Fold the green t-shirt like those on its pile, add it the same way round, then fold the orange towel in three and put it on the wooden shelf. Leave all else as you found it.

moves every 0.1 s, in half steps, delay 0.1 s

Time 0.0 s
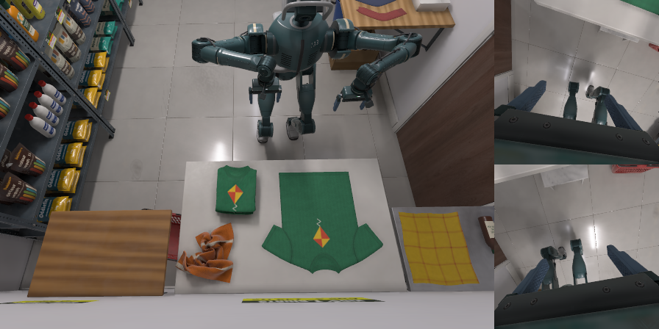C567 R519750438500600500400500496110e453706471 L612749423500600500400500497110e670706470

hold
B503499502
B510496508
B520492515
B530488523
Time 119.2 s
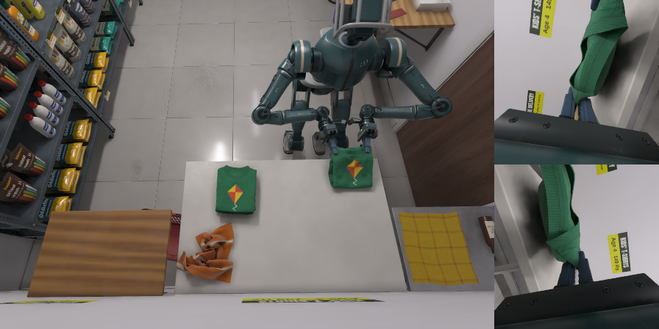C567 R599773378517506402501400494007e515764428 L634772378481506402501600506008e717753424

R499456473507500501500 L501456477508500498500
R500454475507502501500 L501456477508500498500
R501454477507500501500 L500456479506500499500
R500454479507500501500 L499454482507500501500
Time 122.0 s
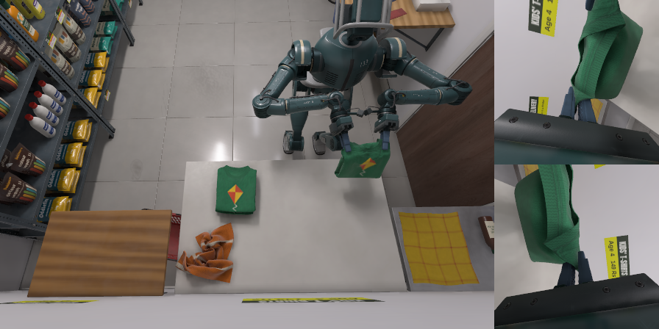C567 R599738365516525405504403475007e517738422 L634737365482525405505597525008e718727425

hold
hold
hold
hold
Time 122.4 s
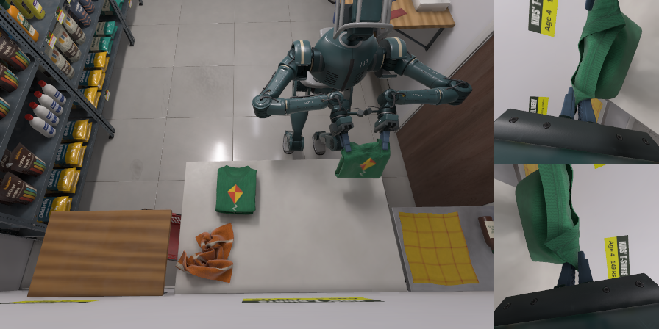C567 R599738365516525405504403475007e517738422 L634737365482525405505597525008e718727425

hold
hold
R501498493 L499498494
R500496484499500498500 L498496485
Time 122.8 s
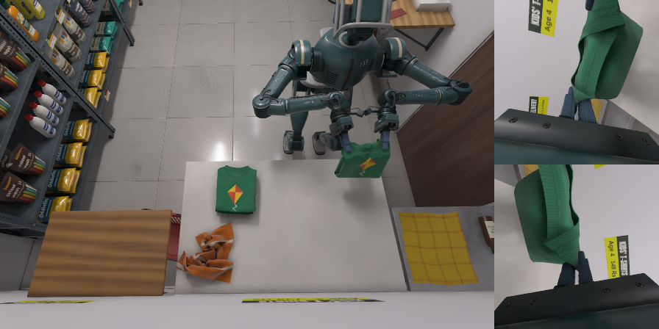C567 R599738365516525405504403475007e517738422 L634737365482525405505597525008e718727425

R500494475497500499500 L500494475498500501500
R497492467496500500500 L502492467497500502500
R500488459496500500500 L500488459497500502500
R498488453497500499500 L499488454496500500500
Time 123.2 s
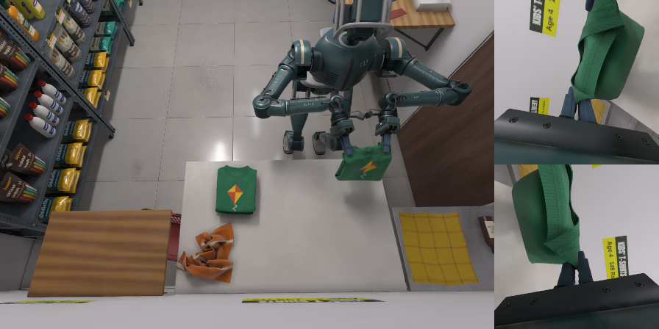C567 R599736359516523404504403477007e517739422 L634736360482524405504597524008e718728424

R497486451495500499500 L500488452494500501500
R498488453495500499500 L498486453494500501500
R499490457495500499500 L500486459
R500490463 L501490465497500502500
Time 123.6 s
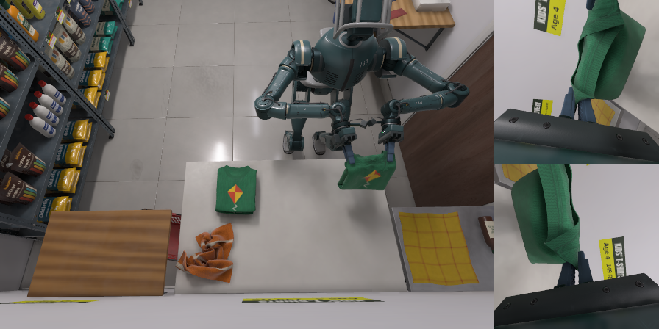C567 R599734349516520403503402480007e519739421 L633733349482520404504598520008e716729423

R499492473497500499500 L499492473
R499492482 L499496482497500499500
R500496491 L500496491
hold
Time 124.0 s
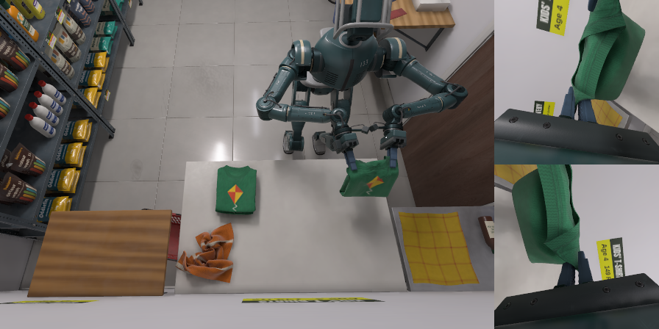C567 R599732342517518403502402482007e521739420 L633731343482518403503598518008e714729422

hold
hold
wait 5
B500498500
B500495500
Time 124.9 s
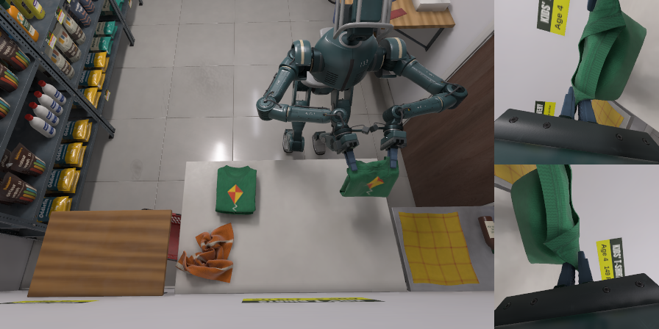C567 R599732342517518403503402482007e521739420 L633731343482518403503598517008e714729422

B501492500
B501490500
B501487500
B501485500
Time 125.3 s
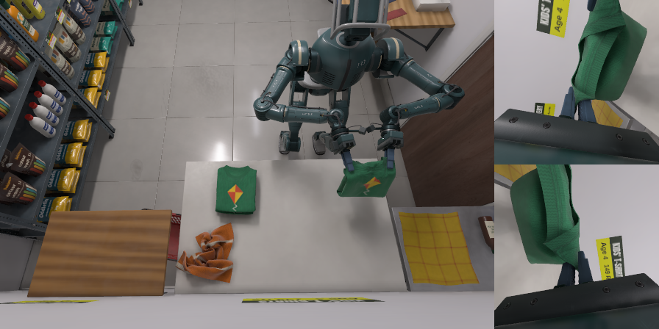C567 R595732342517518403503402482007e518739419 L630731342482518403503598518008e711729421

B501483500
B501481500
B502478500
B502476500
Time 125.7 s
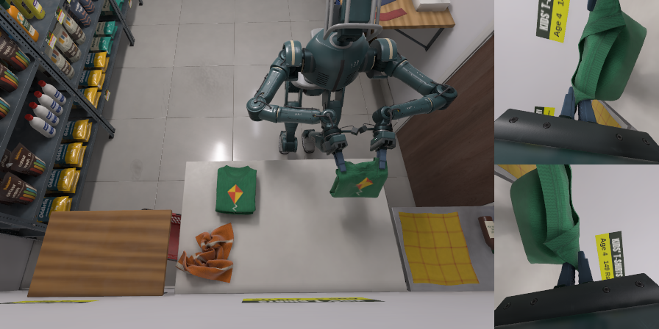C567 R587732341517518403503402482007e510739419 L622731342482518403503598517008e703729421

B502474500
B502472500
L500500500 B502470500
B502469500
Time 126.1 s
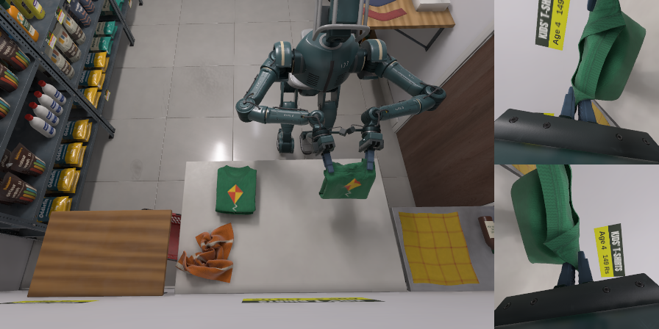C567 R575732340517518403502402482007e499739418 L610731341482518403503598517008e692729420

B503468500
B503467500
B502465500
B502463500
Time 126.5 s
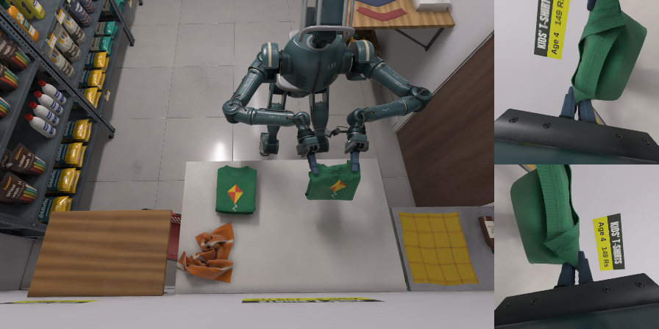C567 R561732339517518403503402482007e484739417 L595731340482518403503598518008e677729419

B503463500
B503463500
B503462500
B503461500
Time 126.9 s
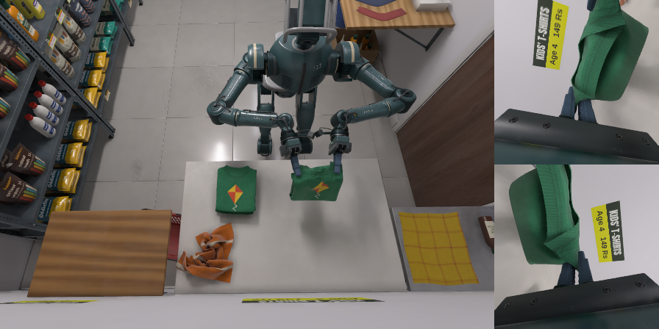C567 R544732338517518403503402482007e468739416 L579731339482518403503598518008e661729418

B503460500
B503461500
B503461500
B503461500
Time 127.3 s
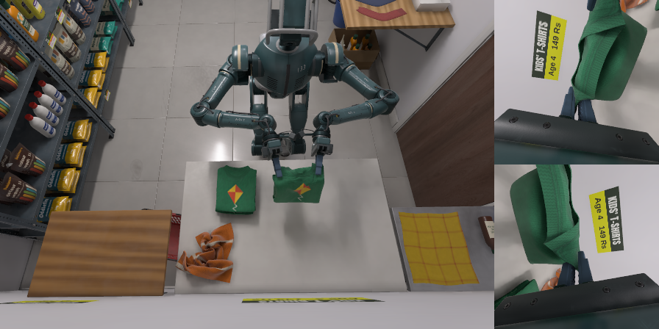C567 R526732337517518403502402482007e450739415 L561731338482518403503598517008e643729417

B503462501
B503462501
B502463500
B502464500
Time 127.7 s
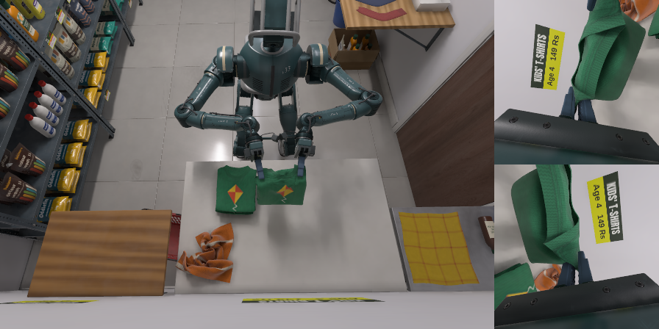C567 R509732336517518403503402482007e433739413 L544731336482518403503598518008e626729416

B503465500
B503466500
B502467500
B502469500
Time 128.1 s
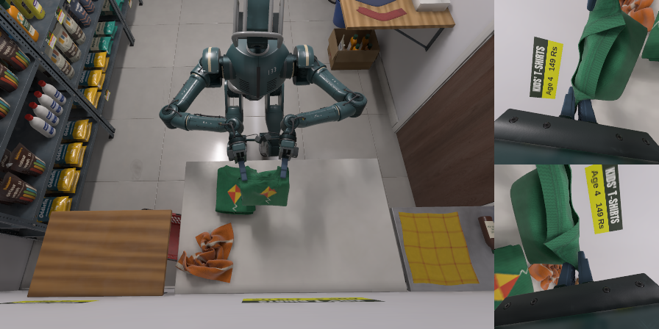C567 R494732335517518403503402482007e418739412 L528731335482518403503598518008e611729414

B502471500
B502472500
B502474500
B502476500
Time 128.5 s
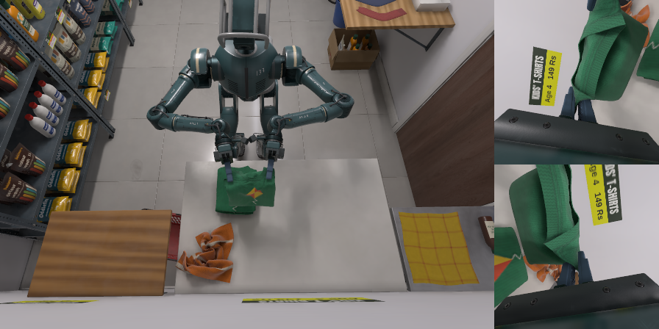C567 R481732334517518403502402482007e404739412 L516731335482518403503598518008e597729414

B502478500
B502480500
B501482500
B501484500
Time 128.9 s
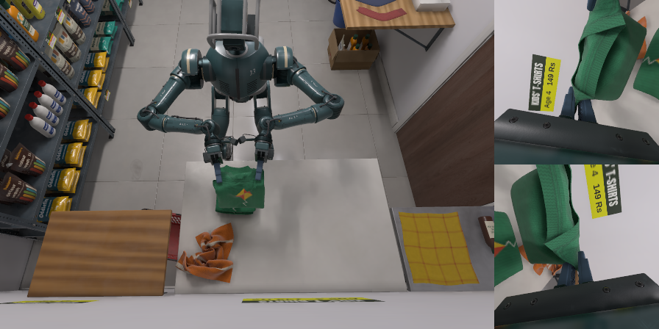C567 R471732333517518403502402482007e394739411 L506731334482518403503598518008e587729413

B501487500
B501490500
B500493500
B500495500
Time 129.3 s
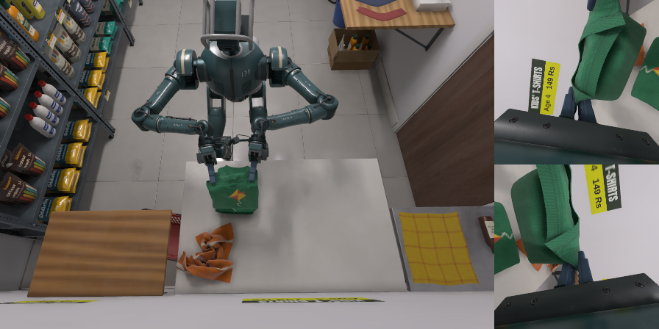C567 R466732333517518403502402482007e388739410 L501731333482518403503598518008e581729412

hold
hold
hold
hold
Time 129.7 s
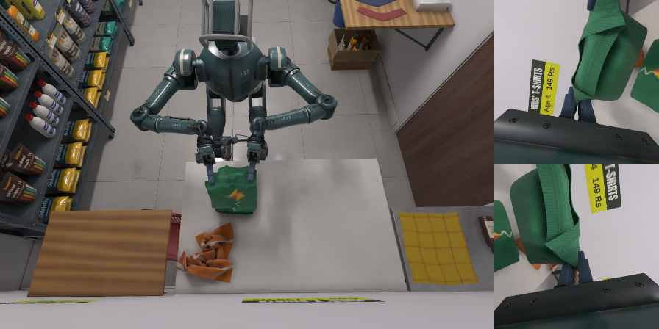C567 R465732333517518403503402482007e387739410 L500731333482518403503598518008e580729412

hold
hold
hold
hold
hold
